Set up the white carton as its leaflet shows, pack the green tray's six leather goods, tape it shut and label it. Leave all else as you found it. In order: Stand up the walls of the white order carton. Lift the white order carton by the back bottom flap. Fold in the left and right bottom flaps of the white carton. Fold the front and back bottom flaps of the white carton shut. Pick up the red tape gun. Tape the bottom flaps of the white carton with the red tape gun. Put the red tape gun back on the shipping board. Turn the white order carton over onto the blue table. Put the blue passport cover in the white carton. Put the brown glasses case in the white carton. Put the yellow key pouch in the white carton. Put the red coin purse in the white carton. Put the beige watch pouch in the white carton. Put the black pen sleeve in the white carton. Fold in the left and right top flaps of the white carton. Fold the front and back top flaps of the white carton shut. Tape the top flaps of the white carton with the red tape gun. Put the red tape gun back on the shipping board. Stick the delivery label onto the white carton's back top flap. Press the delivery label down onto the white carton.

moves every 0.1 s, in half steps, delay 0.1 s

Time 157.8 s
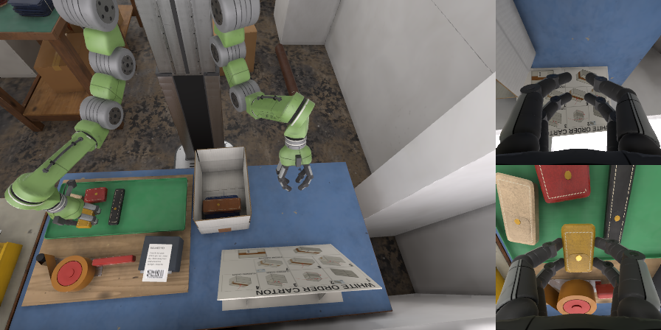C561 R372703307500600499600500500042t518472646i518529646m482529646r482471646e389651382 L548668327513589457599490508020t518518647i518482646m482482646r482518646e508655410

R616430518502542499500
R624434516502546499500
R626436517502546499500
R627436519501546497500e539464505
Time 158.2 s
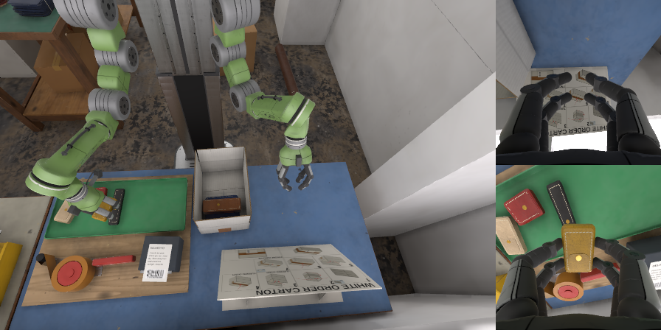C561 R397688311499600499595501469042t518472646i518529646m482529646r482471646e398644386 L548668327513589457599490509020t518518647i518482646m482482646r482518646e508655410

R627436519501548497500e538458503 Le500500500
R625438518501548497500
R626438520501548497500
R628440521501548497500
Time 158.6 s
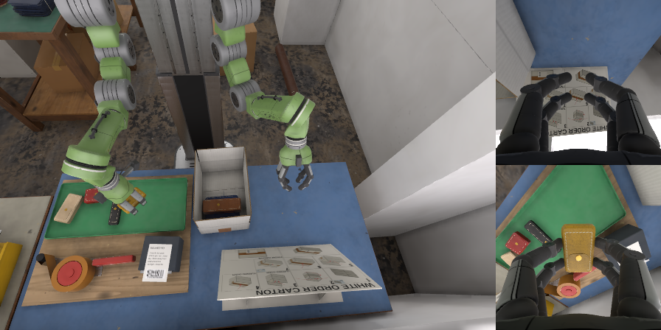C561 R420677314499600499581500442042t518472646i518529646m482529646r482471646e404637387 L548668327513589457599490509020t518518647i518482646m482482646r482518646e508655410

R630450520501548497500
R633464521501550497500
R637480521501552497500
R639490520499552498500e562476481
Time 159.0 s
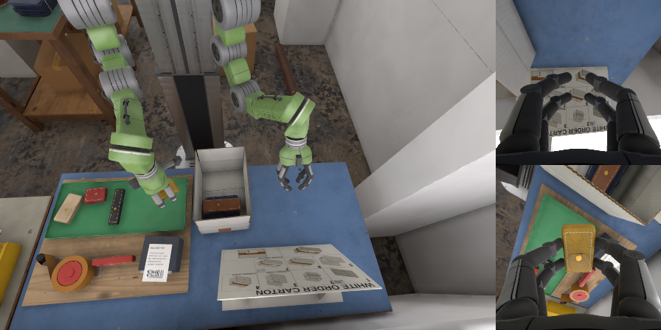C561 R451668319499600500551500414042t518472646i518529646m482529646r482471646e417624385 L548668327513589457599490509020t518518647i518482646m482482646r482518646e508655410

R639498520499552498500
R637504521499550498500
R618528519499544498500
R594558516499536498500
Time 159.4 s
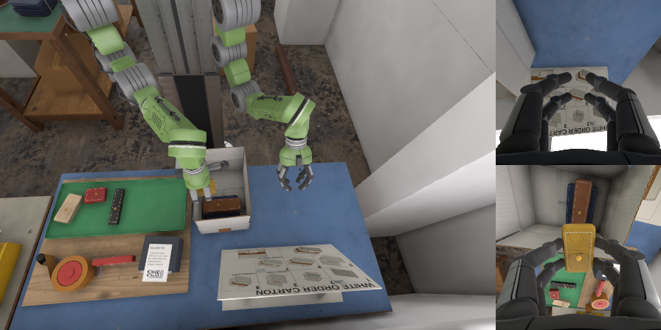C561 R479670322499600500518500402042t518472646i518529646m482529646r482471646e431619381 L549668327513589457599490509020t518518647i518482646m482482646r482518646e508655410

R552590509498522496500
R515608503
R498620501
R496616500e499560498 Le501498497
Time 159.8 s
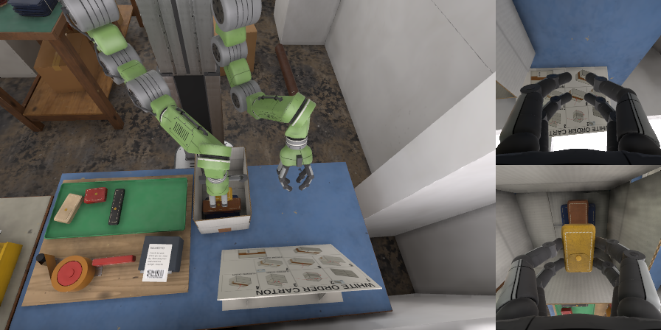C561 R487691324499600500508500400042t518472646i518529646m482529646r482471646e435628381 L548668327513589457599490508020t518518647i518482646m482482646r482518646e508655410

R496600500
R498578501
R498552501
R496534502
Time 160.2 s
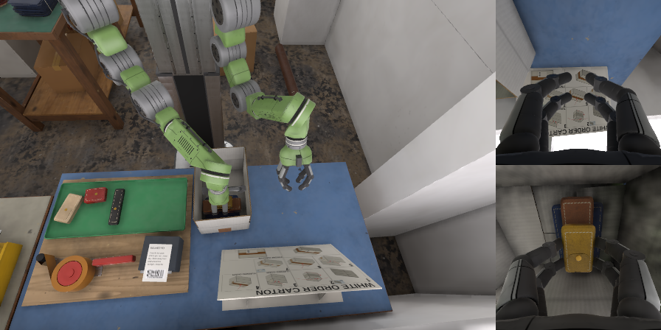C561 R487709323499600500509500400042t518472646i518529646m482529646r482471646e435636380 L549668327513589457599490508020t518518647i518482646m482482646r482518646e508655410

R496514502
hold
R496500502
hold
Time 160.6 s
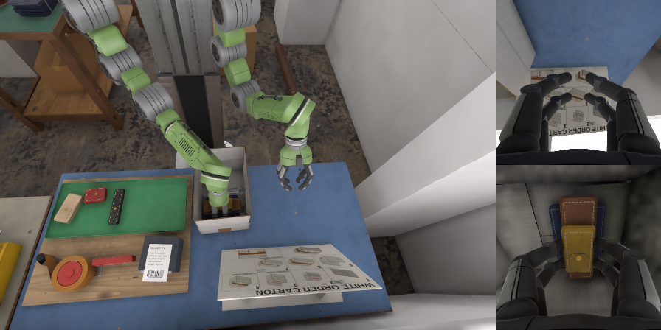C561 R486710323500600499509499400042t518472646i518529646m482529646r482471646e435636381 L548668327513589457599490508020t518518647i518482646m482482646r482518646e508655410

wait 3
R496500502
hold
hold
Rt500504499i500494499m500494499r500506499
Rt500499500i500499500m500499500r500501500
Ri500501500m500501500r500499500
Rt500499500i500502500m500502500r500499500
Rt500499500i500502500m500502500r500498500
Rt500498500i500502500m500502500r500498500
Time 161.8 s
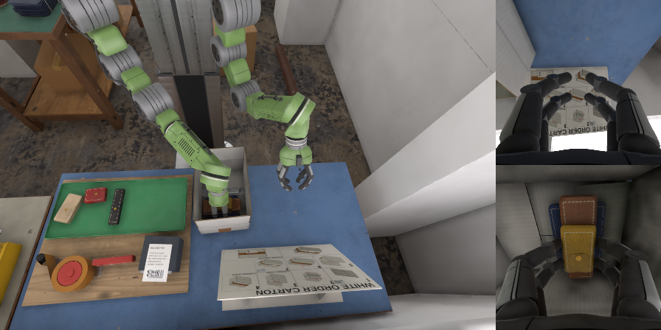C561 R486711323500600499509499400047t518469647i518532646m482532647r482469646e435637381 L548668327513589457599490508020t518518647i518482646m482482646r482518646e508655410

Rt500491500i500508500m500508500r500492500
Ri500507500m500507500
Rt500495500i500504500m500505500r500495500
hold
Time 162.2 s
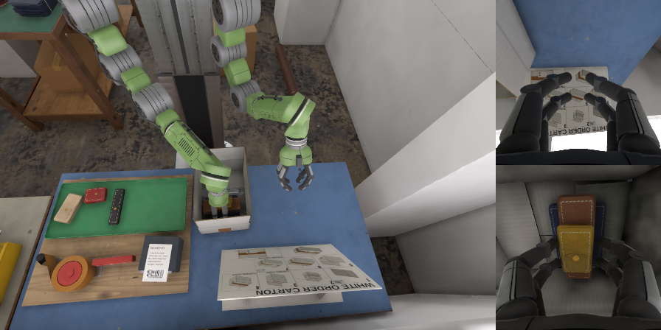C561 R486711323500600499509499400061t518461647i518538647m482538647r482462646e435637381 L548668327513589457599490508020t518518647i518482646m482482646r482518646e508655410

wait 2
R496484502
R497458504
R497424504
R499394503
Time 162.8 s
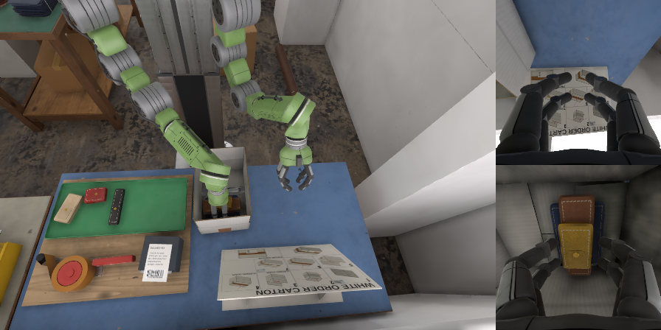C561 R486707323500600499509499400062t518461647i518539647m482539647r482461646e434635381 L548668327513589457599490508020t518518647i518482646m482482646r482518646e508655410

R499376503
R498368501
R477378503503500501500
R441396504e471460506
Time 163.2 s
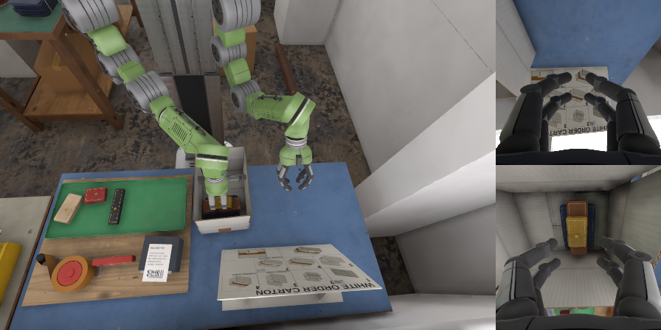C561 R486683324500600499509499400062t518461647i518539647m482539647r482461646e434625382 L548668327513589457599490508020t518518647i518482646m482482646r482518646e508655410

R403430506503498501500
R372468506501496502500e433514528
R357494507
R356506510501498502500
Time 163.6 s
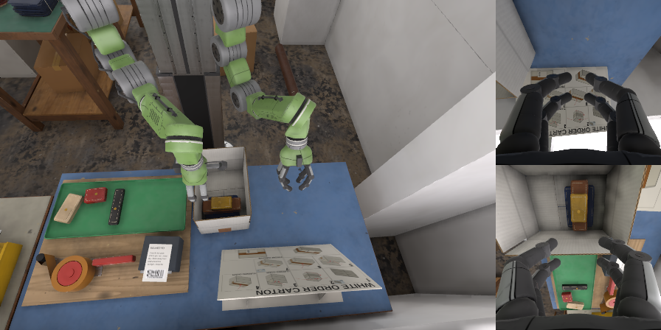C561 R465668324501600499511499401062t518461647i518539647m482539647r482461646e419624388 L548668327513589457599490508020t518518647i518482646m482482646r482518646e508656410

R362516509501498502500
R366532512501496502500
R371542513
R374548514502498504500
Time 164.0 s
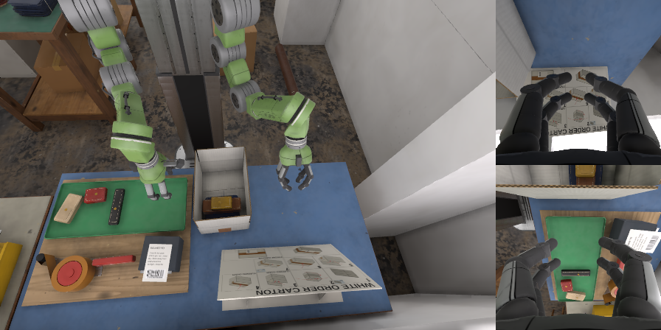C561 R436672326501600499513498401062t518461647i518539647m482539647r482461646e407631397 L548668327513589457599490508020t518518647i518482646m482482646r482518646e508655409

R374552514502498504500
R374552514501496502500
R377552515
R379552514501498502500
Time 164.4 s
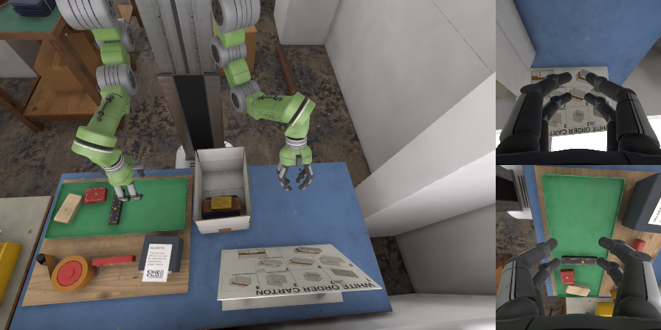C561 R410683328501600499515499401062t518461647i518539647m482539647r482461646e400639404 L548668327513589457599490508020t518518647i518482646m482482646r482518646e508655409

R379552514501498502500
R377552515
R377552515499496503500
R378552512
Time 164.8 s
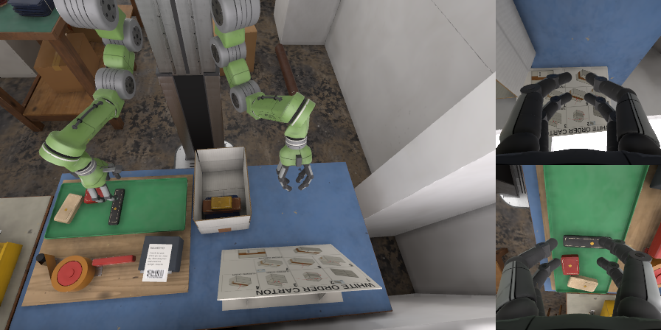C561 R385694331501600500516500401062t518461647i518539647m482539647r482461646e395645406 L548668327513589457599490508020t518518647i518482646m482482646r482518646e508655409

R388546511
R406538511498498501500
R437524508
R471510506
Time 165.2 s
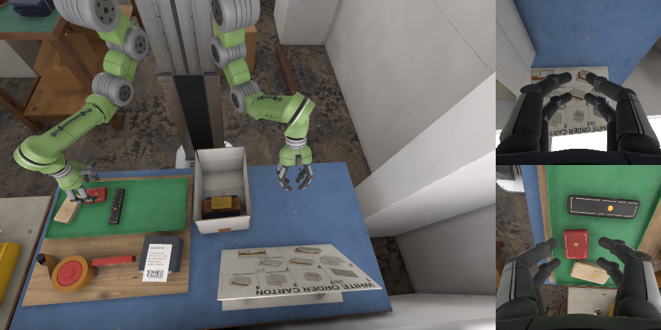C561 R365702333501600500518500402062t518461647i518539647m482539647r482461646e392649404 L548668327513589457599490508020t518518647i518482646m482482646r482518646e508655409

hold
hold
hold
hold
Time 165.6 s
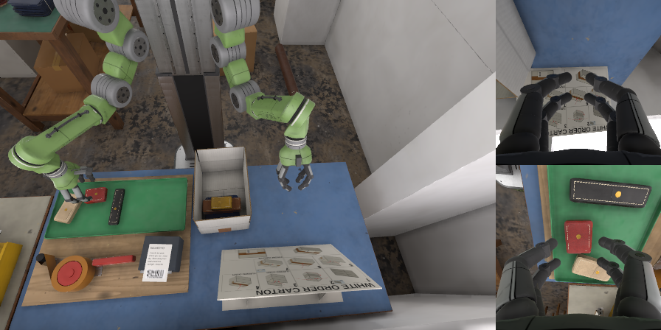C561 R361703333500600499518499402062t518461647i518539647m482539647r482461646e391649404 L548668327513589457599490508020t518518647i518482646m482482646r482518646e508655409

hold
R500498500
hold
hold
R501500502
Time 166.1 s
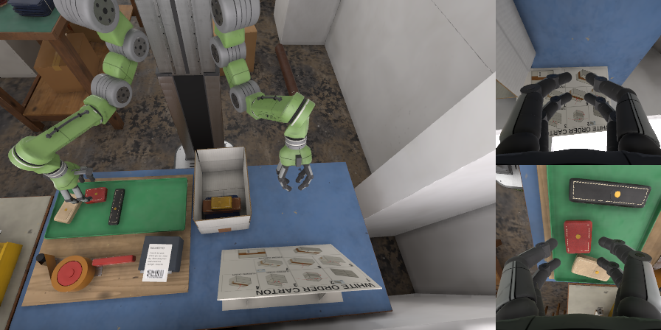C561 R361703333500600499518499402062t518461647i518539647m482539647r482461646e391649404 L548668327513589457599490508020t518518647i518482646m482482646r482518646e508655409

hold
R501504502t500497500i500503500m500503500r500497500
R500524500t500495500i500505500m500505500r500495500
R498548496503502501500i500505500r500495500
R496556497
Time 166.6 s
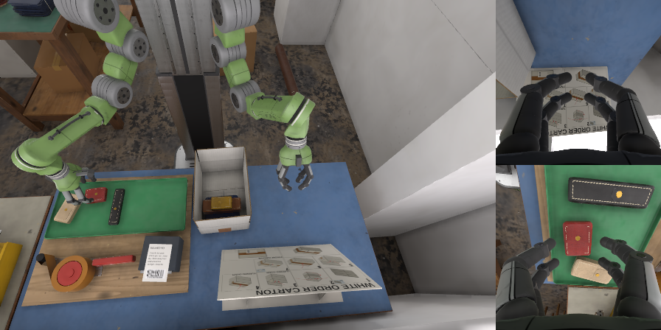C561 R361707333500600500518500402068t518458647i518542647m482542647r482458646e391650404 L548668327513589457599490508020t518518647i518482646m482482646r482518646e508655409

R499550498
R501540502
R500534504
R499520503
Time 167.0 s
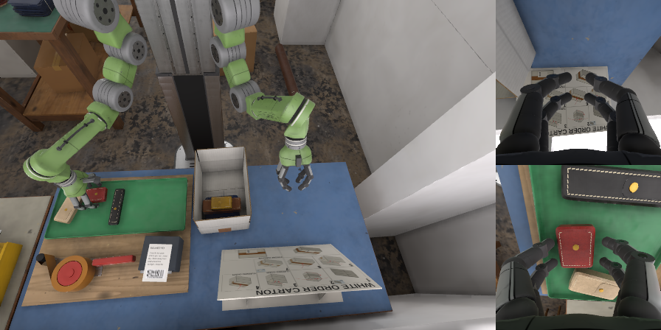C561 R361717332500600501517501402071t518456647i518544647m482543647r482456646e391653403 L548668327513589457599490508020t518518647i518482646m482482646r482518646e508655409

hold
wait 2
Rt500505500i500495500m500495500r500505500
hold
Rt500505500i500495500m500495500r500505500
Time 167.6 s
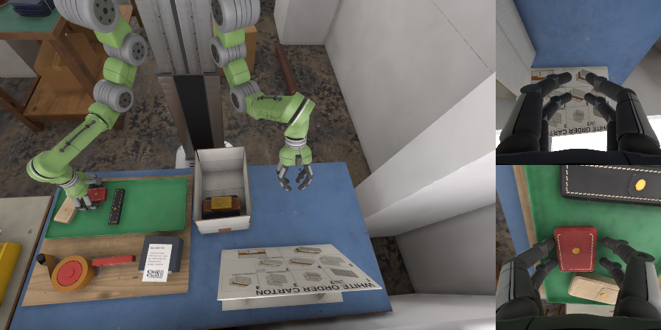C561 R361719332500600501517501402067t518459647i518542647m482541647r482458646e391654403 L548668327513589457599490508020t518518647i518482646m482482646r482518646e508655409

Rt500505500i500495500m500495500r500505500
Rt500505500i500495500m500495500r500505500
Rt500505500i500495500m500495500r500505500
Rt500501500i500499500m500495500r500505500
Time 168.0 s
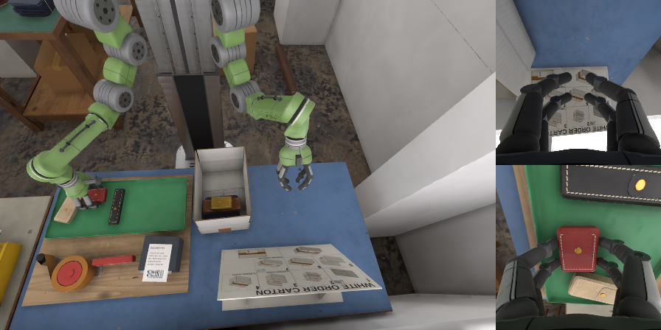C561 R361719332500600501517501402056t518465647i518536647m482536647r482464646e391654403 L548668327513589457599490508020t518518647i518482646m482482646r482518646e508655409

Rt500503500i500496500
Rt500506499i500490499m500491499r500509499
Rt500510498i500485497m500486497r500514497
hold
hold
Ri500488498
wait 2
R501478502
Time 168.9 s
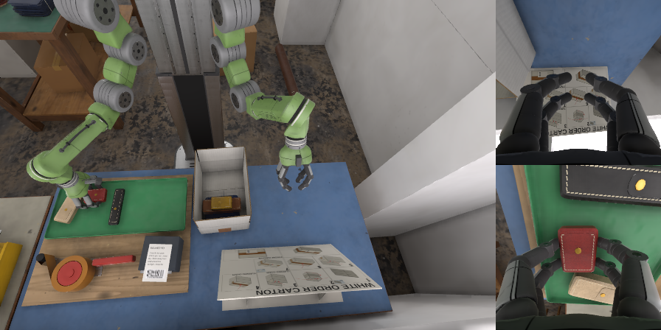C561 R361719332500600501517501402050t518467646i518533646m482532646r482467646e391654403 L548668327513589457599490508020t518518647i518482646m482482646r482518646e508655409

R501456502
R505434502
R516422501
R550420496500502500500
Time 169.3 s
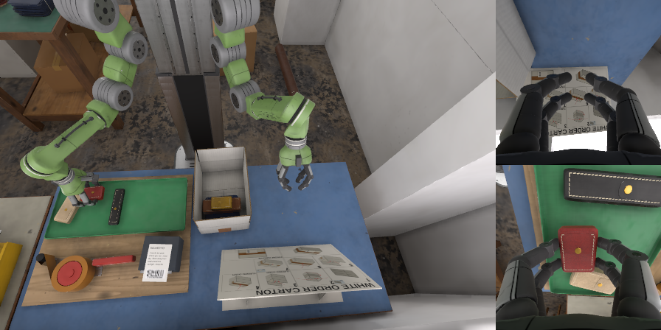C561 R362709332500600500517500401050t518467646i518533646m482532646r482467646e391650403 L548668327513589457599490508020t518518647i518482646m482482646r482518646e508655409

R587428493
R612436489
R620440487502502499500
R624444487e520474492
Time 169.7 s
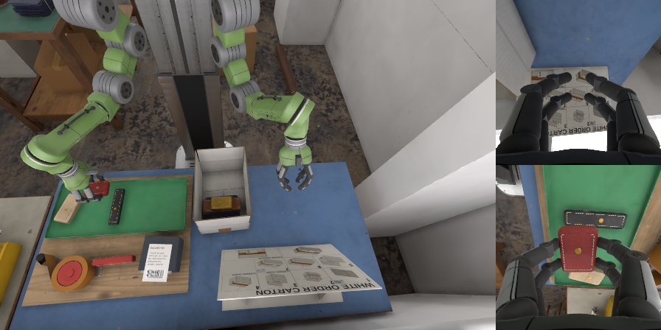C561 R377696330499600500516500401050t518467646i518533646m482532646r482467646e395645405 L548668327513589457599490509020t518518647i518482646m482482646r482518646e508655409

R625446489501502497500e521484484
R624446487499502498500e524486476
R622446488501504497500e527480470
R624444487e531472464 Le500500500
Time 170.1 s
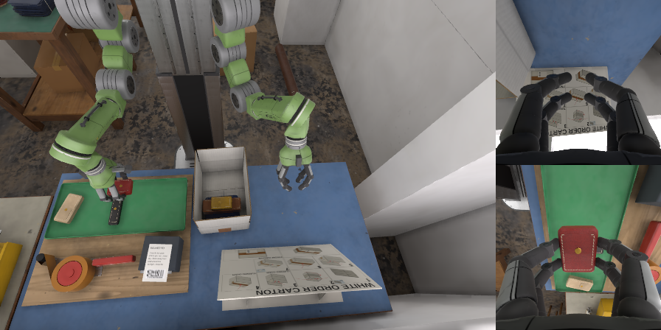C561 R407683327499600500514500401050t518467646i518533646m482532646r482467646e401639400 L548668327513589457599490508020t518518647i518482646m482482646r482518646e508655409

R624444487501502497500e536468461 Le500502500
R625446489499502498500
R625450493
R627460506499502498500e549464469 Le502502499
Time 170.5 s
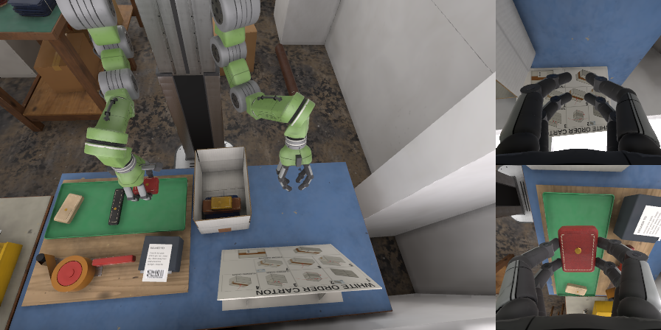C561 R430673325499600500513500401050t518467646i518533646m482532646r482467646e407634394 L548668327513589457599490509020t518518647i518482646m482482646r482518646e508655409

R628472521501504497500e552474479 Le501504497
R629486534e554484487
R628494541499502498500
R626500547499502498500
